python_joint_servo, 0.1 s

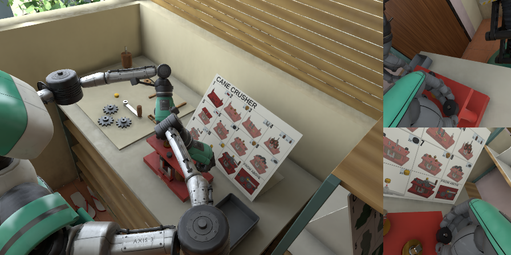R joints 121 51 -104 115 65 -96 105, 533 -220 134, 0 0 -100, 72 -70 0, 24, tips 15 26 125, 24 65 125, 6 65 126, -10 40 66, -22 40 60. L joints 102 8 -81 47 121 -96 -86, 555 -16 134, -1 1 -100, 64 77 0, 23, tips 15 -27 125, 24 -65 126, 6 -64 126, -10 -40 66, -21 -39 60. Torso joints 180. Base. Camera 47 -529 846, 59 43 -68, 66 -75 9
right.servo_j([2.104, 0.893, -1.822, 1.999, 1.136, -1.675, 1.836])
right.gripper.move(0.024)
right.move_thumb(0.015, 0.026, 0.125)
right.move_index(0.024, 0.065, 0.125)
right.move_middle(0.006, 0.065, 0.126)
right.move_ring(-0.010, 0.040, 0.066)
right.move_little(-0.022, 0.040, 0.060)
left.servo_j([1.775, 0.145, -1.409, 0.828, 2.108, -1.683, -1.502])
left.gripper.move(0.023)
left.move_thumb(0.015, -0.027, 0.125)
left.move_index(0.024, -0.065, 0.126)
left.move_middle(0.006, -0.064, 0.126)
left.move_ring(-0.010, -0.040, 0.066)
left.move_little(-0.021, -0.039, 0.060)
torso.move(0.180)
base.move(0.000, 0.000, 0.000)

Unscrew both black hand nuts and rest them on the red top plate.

right.servo_j([2.105, 0.930, -1.818, 2.026, 1.117, -1.622, 1.748])
right.gripper.move(0.021)
right.move_thumb(0.016, 0.033, 0.123)
right.move_index(0.023, 0.066, 0.125)
right.move_middle(0.006, 0.066, 0.124)
right.move_ring(-0.010, 0.040, 0.064)
right.move_little(-0.021, 0.040, 0.058)
left.servo_j([1.766, 0.197, -1.403, 0.911, 2.100, -1.614, -1.396])
left.gripper.move(0.008)
left.move_thumb(0.015, -0.030, 0.124)
left.move_index(0.023, -0.063, 0.126)
left.move_middle(0.006, -0.063, 0.125)
left.move_ring(-0.010, -0.040, 0.065)
left.move_little(-0.021, -0.039, 0.059)
